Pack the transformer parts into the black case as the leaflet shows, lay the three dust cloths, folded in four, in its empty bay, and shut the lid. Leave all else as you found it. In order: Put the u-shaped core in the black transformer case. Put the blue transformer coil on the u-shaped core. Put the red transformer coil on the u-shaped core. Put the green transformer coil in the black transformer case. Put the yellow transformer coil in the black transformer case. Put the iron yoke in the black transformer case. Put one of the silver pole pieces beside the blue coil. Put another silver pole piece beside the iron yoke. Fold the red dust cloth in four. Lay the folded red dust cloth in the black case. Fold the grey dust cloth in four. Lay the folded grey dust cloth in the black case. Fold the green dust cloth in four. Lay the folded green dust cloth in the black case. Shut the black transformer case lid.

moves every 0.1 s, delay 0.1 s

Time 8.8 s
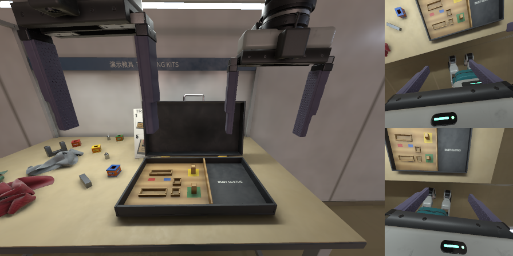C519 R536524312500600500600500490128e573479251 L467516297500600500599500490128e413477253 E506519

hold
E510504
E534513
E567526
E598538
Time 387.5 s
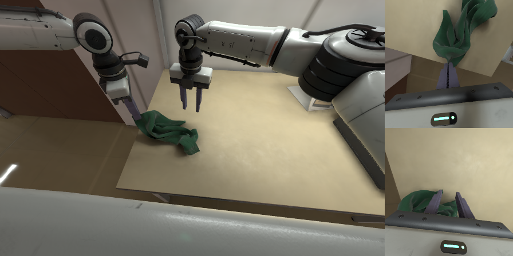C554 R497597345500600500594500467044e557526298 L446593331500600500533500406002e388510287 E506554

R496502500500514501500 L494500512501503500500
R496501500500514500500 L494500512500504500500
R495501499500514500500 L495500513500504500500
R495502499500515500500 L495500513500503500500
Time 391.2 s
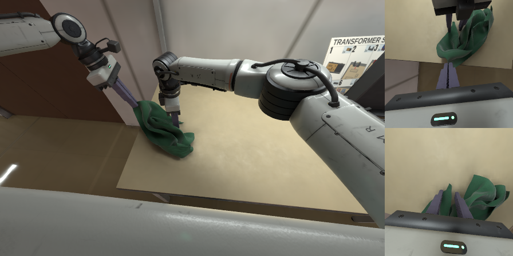C554 R481616339500600501515501401038e542536297 L441594346529596498513494401002e381520284 E506554

hold
hold
R500501500
R500502500
R500503499
hold
hold
R500503500
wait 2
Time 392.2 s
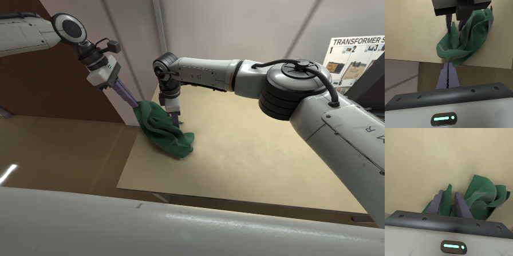C554 R481616339500600501515501401038e542536297 L441594346529596499513494401002e381520284 E506554

R500503499499500500493
hold
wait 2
R500503499499500499493
hold
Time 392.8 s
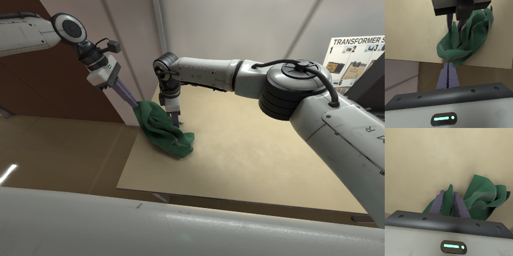C554 R481616340500600501514501401024e542536297 L441594346529596498513494401002e381520284 E506554

R500503499499500500493
R500504499
R501504499500500500493
hold
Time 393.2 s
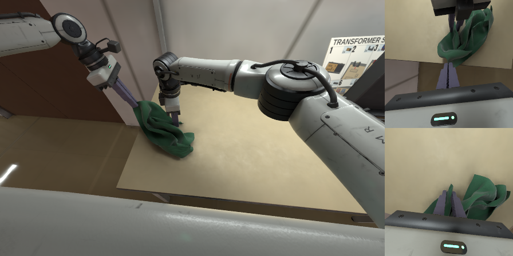C554 R481616340499600501514501401011e542536297 L441594346529596499513494401002e381520284 E506554

R501503499499500499496
hold
R500504499500500499497
R501504499500500500500
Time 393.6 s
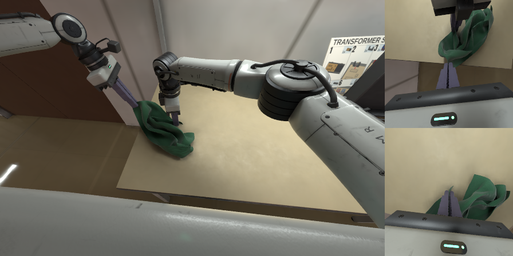C554 R481616339500600501514501401003e542536297 L441594346529596499513494401002e381520284 E506554

hold
hold
hold
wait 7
R504497500499499499500 L501495500500501501500
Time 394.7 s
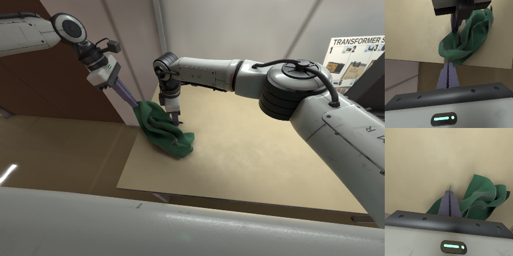C554 R481616339499600501514501401003e542536297 L441594346529596499513494401002e381520284 E506554

R507490500 L502489500500502502500
R510482501500498499500 L503483500500503503500
R513476501500497499500 L503480500501503504500
R514474500499497500500 L504479500501503504500e507487503
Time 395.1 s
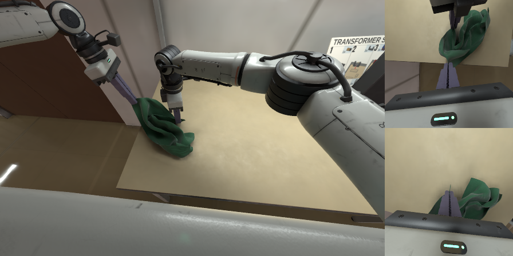C554 R485608339501600500518500402003e546532298 L442587346525597498510496401002e383517285 E506554

R514475500499497500500 L505479500501504504500e508485503
R514475500499497500500 L506479500500503504500
R515475501499497499500 L507480499500502503500
R516476501500497499500 L509481499500502502500
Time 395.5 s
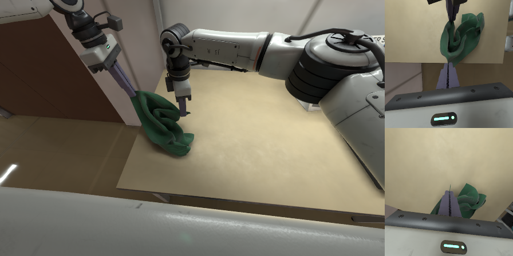C554 R491597340501600499522499402003e553525298 L444577346520598498506497400002e387511286 E506554

R515476500500497500500 L510481499500502502500
R516476501500497500500 L512481500501502502500
R516476501499497500500 L512482500501502502500
R516476500499497500500 L512482499500502502500
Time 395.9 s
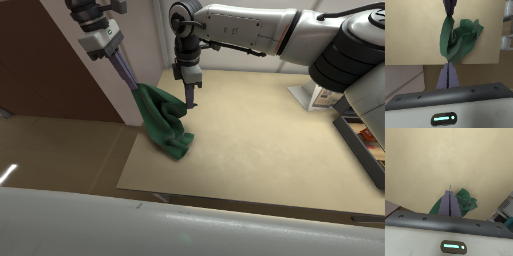C554 R498586340501600499526499404003e559520298 L449569346516599498503498400002e391507288 E506554

R516477500500498500500 L513483499500502502500e513487504
R517477501500498500500 L514484499500501502500
R517477501500497500500 L514483499501501502500
R517477500500497499500 L514483499501502502500
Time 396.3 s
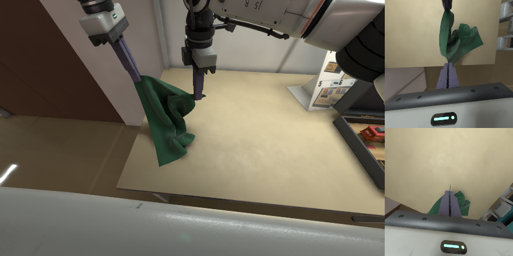C554 R506576340500600500530500405003e566515296 L455561345513599499501498400002e396502290 E506554

R517477500500497499500 L514483499500502502500
R517477501499497500500 L514484500500502502500
R517477501499497500500 L514484500501502502500
R518478501500497500500 L514484500501502502500
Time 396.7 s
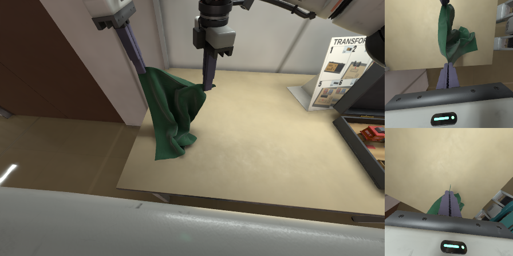C554 R513565340501600499534499406003e570510294 L461554345510600499498499400002e403498292 E506554

R518478501 L514484500500502502500
R518477501500498500500 L514483500500501502500e518488502
R518477501500497499500 L514483500
R518478501500496499500 L513483500501501501500
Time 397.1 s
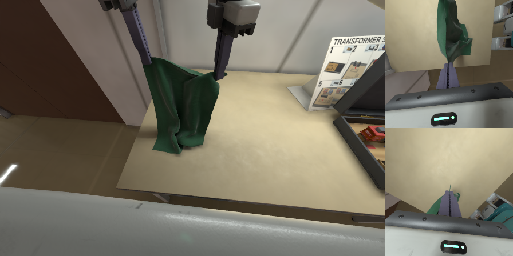C554 R521555341501600500538499407003e574506292 L468546345507600499497499400002e411493294 E506554

R518479501500496500500e507486493 L513483500500501501500
R518478501500497500500e506482491 L515484501500501502500
R519478501500497500500e505484491 L515484501
R519478501500497500500e503484492 L514484502501501501500
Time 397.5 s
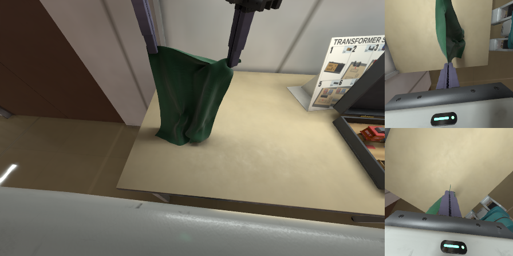C554 R529545341501600500543499410003e577499288 L474539345505600499495499400002e419490295 E506554

R518478502500497500500e502485491 L514484502500501501500
R519478501500497499500e502486492 L515484501500501502500
R520479501500497499500e501486491 L515484501
R520479502500497500500e500488492 L515484502501500501500
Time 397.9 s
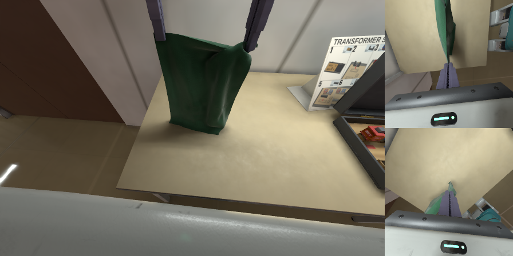C554 R538536342501600500547499412003e578493284 L480532346503600499494499400002e429487295 E506554

R519479502500497500500e499489493 L514485502500501501500
R518481502500497499500e497488493 L513486502500501502500
R516483501500498499500e497491495 L512488502
R513487501500498499500e498495497 L509490502
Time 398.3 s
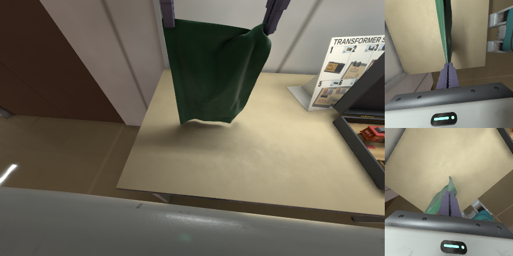C554 R546527343501600500550499414003e578488282 L487525347501600499494499400002e440486295 E506554

R510491501e498498498 L506493502500500501500
R506495500 L502497502
hold
hold
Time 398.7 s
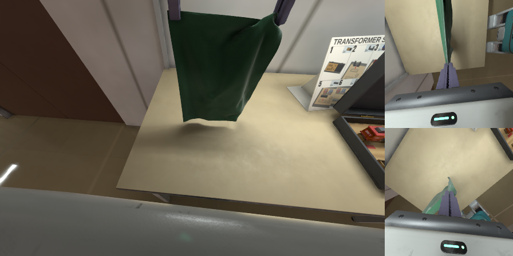C554 R548524343501600500551499414003e577487281 L489523347501600499493499400002e445486295 E506554

hold
hold
hold
hold
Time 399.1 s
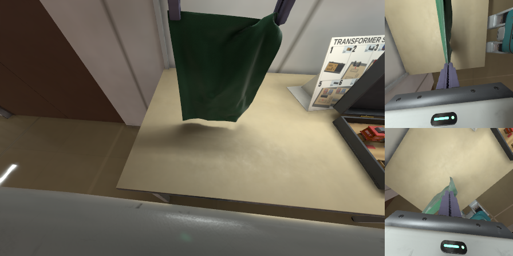C554 R548524343501600500551499414003e577487281 L489523347501600499493499400002e445486295 E506554

hold
hold
hold
hold
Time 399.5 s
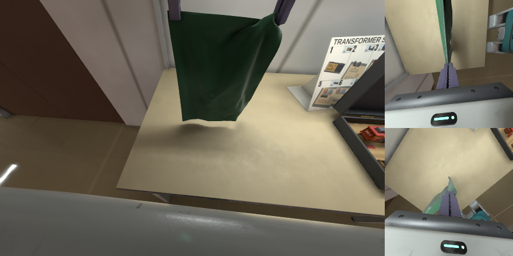C554 R548524343501600500551499414003e577487281 L489523347501600499493499400002e445486295 E506554

R501500500500500500500
hold
hold
hold
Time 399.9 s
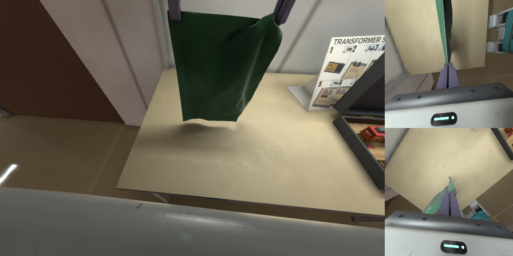C554 R548524343501600500551500414003e577487281 L489523347501600499493499400002e445486295 E506554

hold
hold
hold
hold
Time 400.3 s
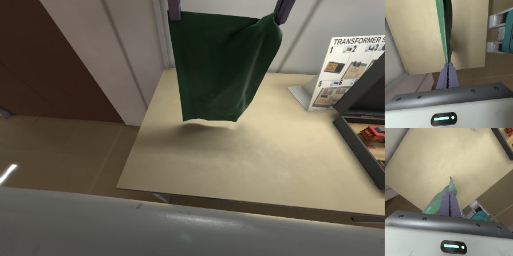C554 R548524343501600500551500414003e577487281 L489523347501600499493499400002e445486295 E506554

hold
hold
hold
hold
hold
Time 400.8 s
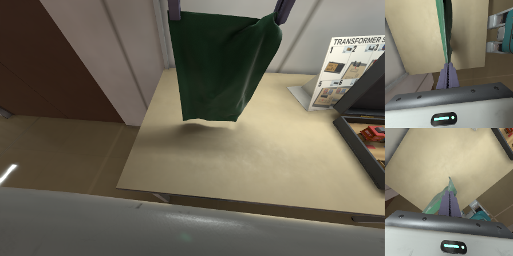C554 R548524343501600500551500414003e577487281 L489523347501600499493499400002e445486295 E506554

hold
hold
hold
hold
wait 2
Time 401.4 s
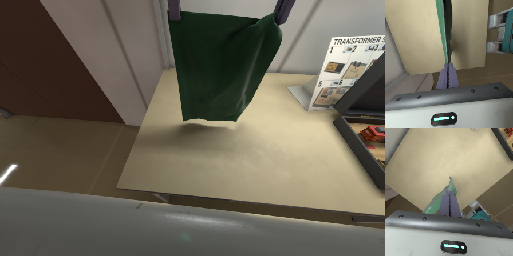C554 R548524343501600500551500414003e577487281 L489523347501600499493499400002e445486295 E506554

R499500505503500499500 L496500506503500501500
R497499511506501499500 L493499512506500501500
R494498517508502499500 L491499517509500500500
R493497522511503499500 L490499522512500500500
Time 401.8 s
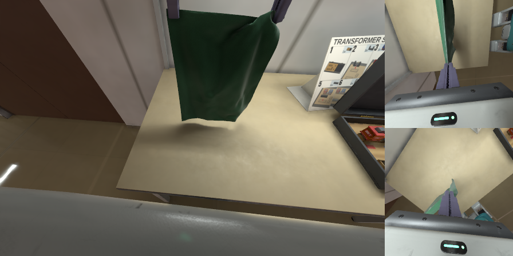C554 R546524347501600507550506414003e576487281 L487523351501600507493507401002e442485294 E506554

R493497524512503500500 L490498525512500500500
R495497525512503500500 L491498525512500499500
R496498526512503500500 L493499525513500500500e486496496
R496499526512503499500 L493498526513500500500e489496496
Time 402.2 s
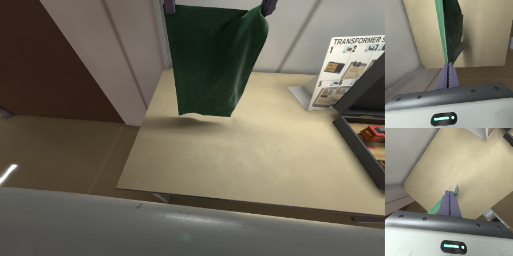C554 R544522358501597524546521414003e576487281 L485522362502597525493525403002e436484293 E506554

R499499526513502499500 L495498527512499500500e491499499
R500499527513502500500 L497499528512499499500e491500500
R501499527512501500500 L498499528513500499500
R501499528512500499500 L498499528513500500500
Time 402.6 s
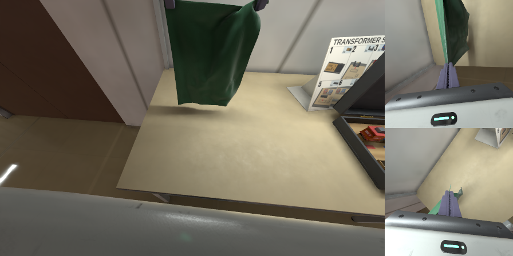C554 R543522369502591541545536418003e577487281 L484522373503591542493542409002e433484293 E506554

R502499530513500499500 L499499529513500500500
R503499530513501499500 L500499530512499499500
R503499528512501499500 L500499529511499499500
R503500525511500499500 L500499526511500499500
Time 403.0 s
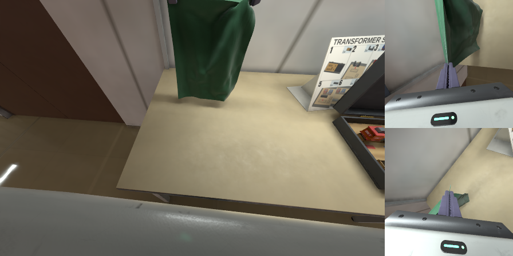C554 R544521382504582557545549425003e578489282 L485521386504582557494557418002e433486295 E506554

R504500521509500499500 L500500521509500500500e500501500
R503500516506500500500 L500500516507500500500
R502500509 L500499509
R501500503502501500500
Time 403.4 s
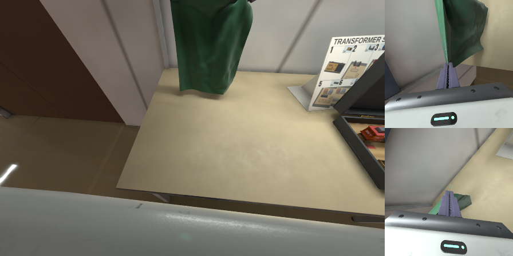C554 R545521388504577563546555430003e578491283 L486521392504576564494564424002e433487295 E506554

hold
hold
R501500500500500500500
R500501497499500500500 L497502497499499500500
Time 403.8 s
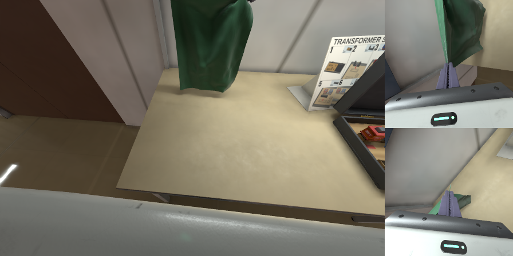C554 R545521388504577564546556431003e579490283 L486521392505576564494565424002e433487295 E506554

R500503490496500500500 L496503490497499500500
R499505481494501500500e503494495 L496505482494499501500
R498508474491501501500e505493493 L496508474491499501500
R499511470490500501500 L495511470490500501500
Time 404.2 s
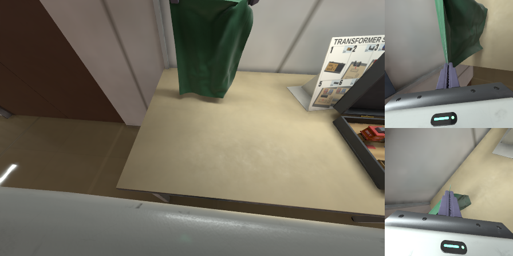C554 R544523381504582557545550426003e580489281 L485523385504582558494558419002e431485294 E506554

R499514469490500500500 L495514470490500501500
R499517470491501500500 L496517471491499501500
R499520472492501501500 L496520472492499501500
R499522474492500501500 L496522474492500501500e488499497
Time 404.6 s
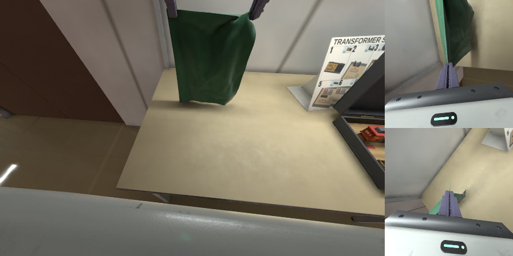C554 R543530368503588547545540420003e585488279 L484530372503588547494547412002e426485293 E506554

R499524475492500500500 L496524475492500501500
R499525476493501500500 L495525477493499501500
R499526477493501500500 L496526477493500501500
R499526477493500500500 L496526477493500501500
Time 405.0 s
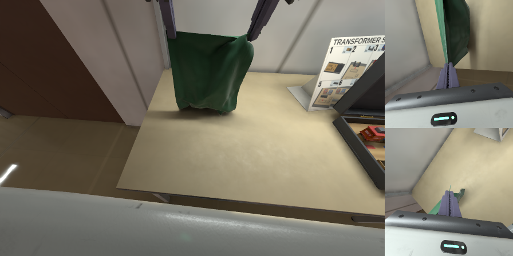C554 R543540358502593538545533417003e590490278 L484540362502592538493538408002e421486293 E506554

R499526477493500500500 L496526477493499501500
R499526477493501500500 L496526477493499501500e493504500
R500525476493501500500 L497525477493500501500e493503499
R500525476494500500500 L497524477494500500500e491504500
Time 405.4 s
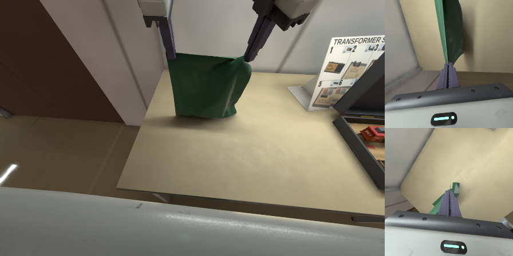C554 R542551348502596529545525414003e595493277 L483551352502596529493529405002e418488293 E506554

R499525477495500500500 L496525476495500500500e491505501
R499526477495501500500 L496526477495500501500e492505501
R499526477495501500500 L496526477495499501500e494505501
R499526477494500500500 L496526477494499501500e494506502
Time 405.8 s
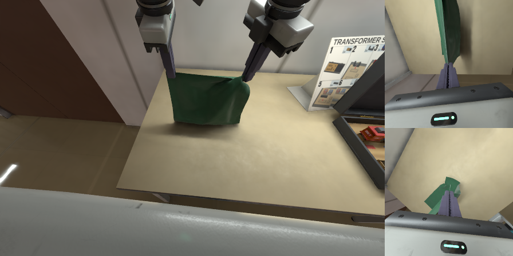C554 R541561338502597523544520413003e599495276 L482561342501597523493523403002e415490293 E506554

R499525477494500500500 L496526477494500501500e494507502
R499525477495501500500 L496526478495500501500e494507502
R499526477495500500500 L496525477495500501500e495507502
R499525477495500500500e505505500 L497525477495500500500e496506503
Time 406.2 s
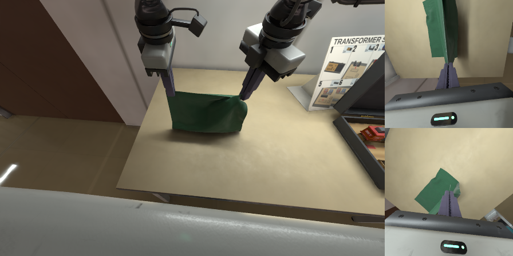C554 R540572329501599515545513411003e601498276 L481572333501599516492516402002e413492294 E506554

R500525477495501500500e504504500 L497525477495499500500
R499524476495500500500 L496525476495499501500
R499524476496500500500 L496525476496500501500
R499525477496501500500 L496525477496500501500
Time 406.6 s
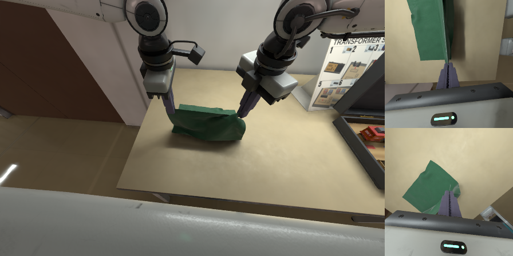C554 R540582319500600509544508411003e604501276 L481583323500599510493510401002e411495295 E506554

R499525477 L496524476496500501500
R499524476497500499500 L496524476497500500500
R499524475496500499500 L497524476497500500500e501506503
R499523475496500500500 L497524476497500501500e503504503
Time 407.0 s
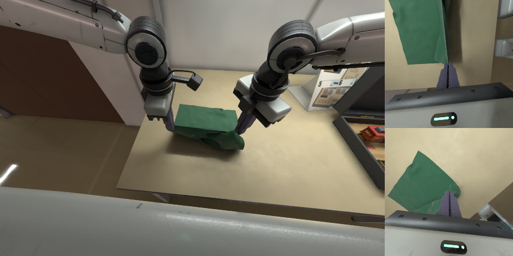C554 R539593309501600505544504410003e605504277 L480593314500600506493506400002e411498297 E506554

R500523475497500500500 L496523475496500501500e503506504
R499523475497500500500 L496522474
R498522475497500500500 L496522474497500500500
R499521473e501505502 L496522473497500501500
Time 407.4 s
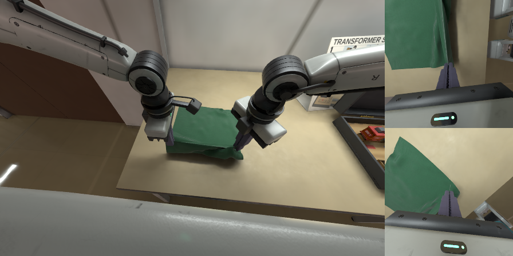C554 R538602299500600501544501410003e606508278 L479602303500600502492502400002e412501299 E506554

R499520473e499505503 L496520473
R499518473e498505504 L496518473
R499516474e498505504 L497517474
R499513478e498505504 L497514478
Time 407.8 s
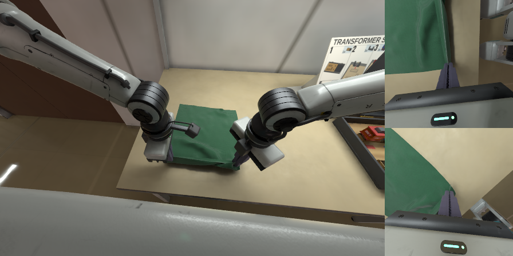C554 R538610288500600501544501410003e605510279 L479610292499600501492501400002e416503301 E506554

R499510482e497505504 L497510482
R500507487e499502502 L497507487
L497504492
R500501497
